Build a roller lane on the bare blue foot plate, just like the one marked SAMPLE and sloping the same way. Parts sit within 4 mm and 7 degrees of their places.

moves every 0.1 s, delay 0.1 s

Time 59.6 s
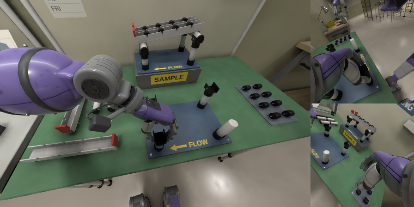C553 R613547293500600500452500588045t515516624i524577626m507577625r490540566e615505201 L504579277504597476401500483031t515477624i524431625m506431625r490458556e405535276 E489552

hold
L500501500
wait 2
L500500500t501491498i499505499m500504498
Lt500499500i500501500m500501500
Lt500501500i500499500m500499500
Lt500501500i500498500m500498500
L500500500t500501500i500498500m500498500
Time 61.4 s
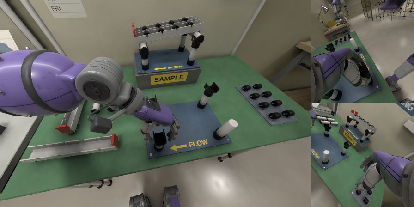C553 R613547293500600500452500588050t515511625i522585627m505567620r490540566e615505201 L505580277504597476401500483045t515484624i524424625m506423625r490460565e405535276 E489552

Rt500485498i495512497m501488471
hold
Rm500498493
Rm500500495
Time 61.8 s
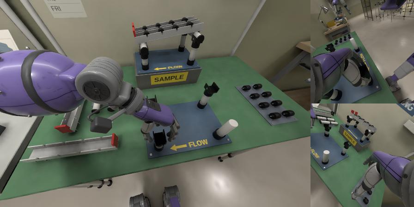C553 R613547293500600500452500588070t515489623i516604624m506544579r490540566e615505201 L505580277504597476401500483045t515484624i524424625m506423625r490460566e405535276 E489552

hold
Rt501510501i500496501 L500494500t500504500i500495500m500495500
Rt500516502i499490502 L499481501t500505500
Rt500516501i500488501 L493472506500496500500t500504500i500496500
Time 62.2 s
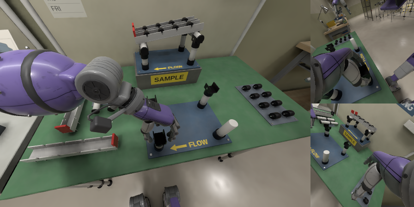C553 R613547293500600500452500588068t515491623i515604624m506544574r490540566e615505201 L505579277504597476401500483047t515484624i524422625m506422625r490460566e405535276 E489552

Rt500513500i500487500 L480476515499489500500
Rt500511500i500489500 L469485523498484499500e475490475
Rt500511500i500488500 L464495528498482499500
Rt500505500i500489500 L464502528498482499500
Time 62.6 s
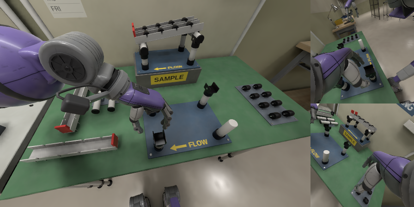C553 R613547293500600500452499588041t515510624i515587625m506544574r490540566e615505201 L497569283508597476405500469055t515488624i524419625m506418625r490460566e398530270 E489552

Rt500503500i500496500 L464505528498481500500
Rt500502500i500497500 L463505529498480500500
Rt500501500i500497500 L464505528498481499500
Rt500499500i500499500 L464505528499481499500
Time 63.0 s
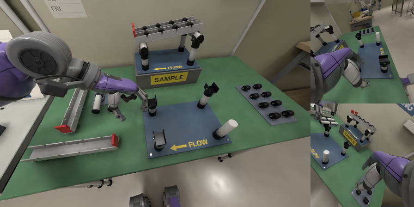C553 R613547293500600500452499588030t515516624i515579626m506543574r490540566e616505201 L481571296516596476417500444055t515488624i524419625m506418625r490460566e389531258 E489552

Rt500502500i500497500 L463505528499481499500e489498480
Rt500501500i500499500 L464506527499481499500
L463505528499481499500
Ri500501500 L463505527499481499500
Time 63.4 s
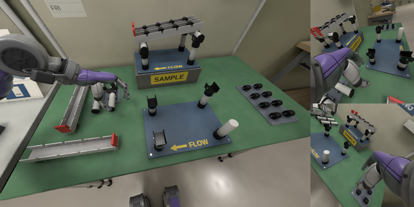C553 R613546293500600500452500588028t515517624i515576626m506543574r490540566e615504201 L466572308525595480437500422055t515488624i524419625m506418625r490460566e384531248 E489552

L463505528499480499500
L463505528500480499500
L463505528500481499500
L464505527500481498500
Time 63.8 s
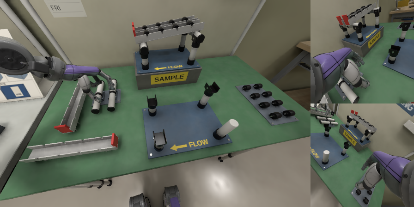C553 R613546293500600500452499588028t515517624i515576626m506543574r490540566e615504201 L450574320532594487462500408055t515488624i524419625m506418625r490460566e382532244 E489552

L465505527500481498500e499498497
L464506527500480499500
L463505528500480499500
L464506527500481498500
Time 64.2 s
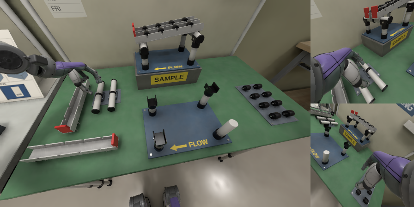C553 R613546293500600500452499588028t515517624i515576626m506543574r490540566e615505201 L435577333537593496490500400055t515488624i524418625m506418625r490460566e381532243 E489552

L465505527501481498500
L465505526501481499500
L464505527501480499500
L465505528501480499500e506499514
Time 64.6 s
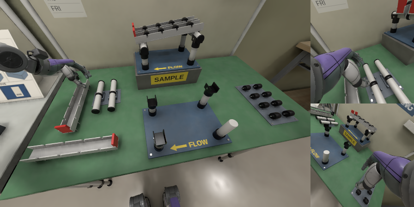C553 R613546293500600500452500588028t515517624i515576626m506543574r490540566e615505201 L419579345540592507519500402055t515488624i524418625m506418625r490460566e382533245 E489552

L464506528501481499500
L465505527501481499500
L465506526501480499500
L466505527501480499500
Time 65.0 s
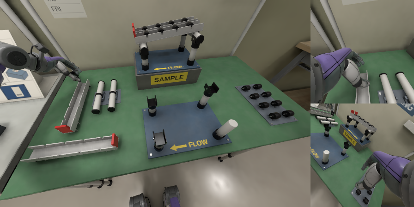C553 R613547293500600500452500588028t515517624i515576626m506543574r490540566e615505201 L403582358538590519546500411055t515488624i524418625m506418625r490460566e385534252 E489552

L465506528502481499500
L466506528502481499500
L467506527502481499500
L472507523502483500500
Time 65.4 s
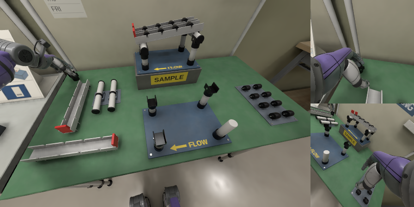C553 R613547293500600500452500588028t515517624i515576626m506543574r490540566e616505201 L388584370533589531569499428055t515488624i524418625m506418625r490460566e392536261 E489552

L480509516501488500500
L488509510501493500500
L495505505
L499501502500499501500
